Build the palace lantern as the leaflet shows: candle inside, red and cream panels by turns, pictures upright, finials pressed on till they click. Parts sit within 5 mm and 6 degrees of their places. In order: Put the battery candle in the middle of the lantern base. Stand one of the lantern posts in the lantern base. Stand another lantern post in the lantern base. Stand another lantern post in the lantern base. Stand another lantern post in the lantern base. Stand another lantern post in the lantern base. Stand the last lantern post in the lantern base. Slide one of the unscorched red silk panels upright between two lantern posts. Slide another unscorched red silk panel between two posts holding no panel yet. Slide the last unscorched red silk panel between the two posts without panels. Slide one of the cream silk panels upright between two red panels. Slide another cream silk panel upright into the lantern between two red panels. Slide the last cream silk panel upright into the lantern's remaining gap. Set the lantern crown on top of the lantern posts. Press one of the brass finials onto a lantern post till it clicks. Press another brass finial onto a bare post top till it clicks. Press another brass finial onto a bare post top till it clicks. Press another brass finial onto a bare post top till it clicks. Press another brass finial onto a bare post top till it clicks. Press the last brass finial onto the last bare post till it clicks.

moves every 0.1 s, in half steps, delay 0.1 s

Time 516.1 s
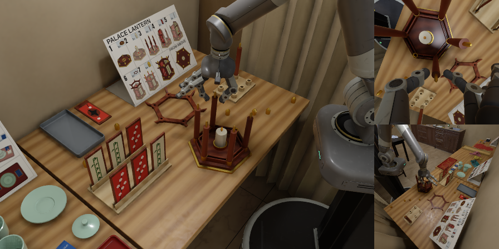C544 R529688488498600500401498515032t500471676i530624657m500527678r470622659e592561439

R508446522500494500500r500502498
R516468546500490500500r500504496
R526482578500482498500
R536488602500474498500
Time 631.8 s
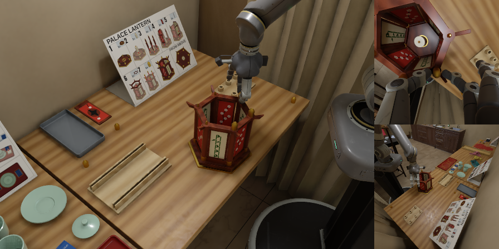C544 R551686483500600503497497600026t500474675i530610668m500524677r470611667e608546441

R500484500i500515489m500503501r500515490
R500470500i500511492r500509492
R508462506i500507494r500506494
R518464514500498500500r500504496
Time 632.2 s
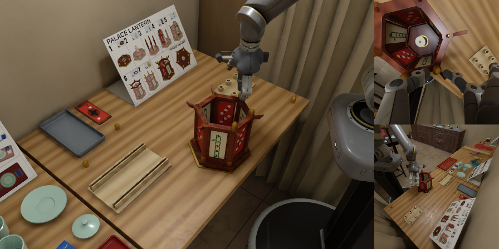C544 R552680483500600503497497600031t500472676i530623659m500526678r470622659e612544440

R540474532500494500500t500499500i500502498
R564486550500492498500
R580492562498490498500
R588496570500488500500
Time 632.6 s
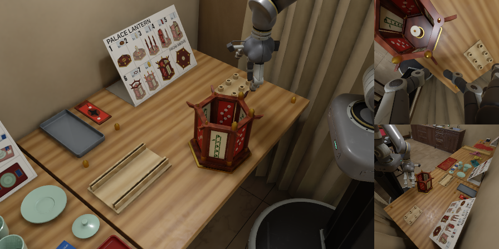C544 R565676493500600503491497600032t500471676i530624657m500526678r470624657e620542441

R592498572502486500500
R592498572500484498500
R592500572500484498500
R590506572502484500500
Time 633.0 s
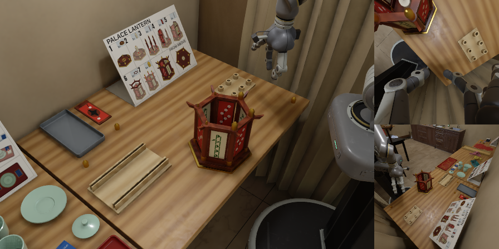C544 R585676510499600503479497598032t500471676i530624657m500526678r470624657e625542444

R590514572502484500500
R590524570502484498500
R584542566502482498500
R576558562502482498500
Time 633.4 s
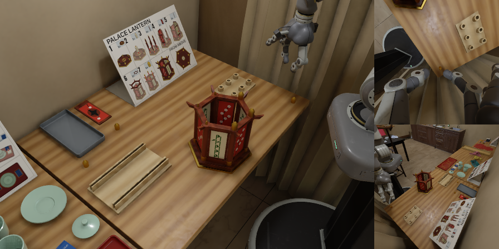C544 R607683527498600503465496594032t500471676i530624657m500526678r470624657e621544453

R566576554502484500500
R556590544502484500500
R544602534502484500500e490544598
R530608524502486500500e500550598
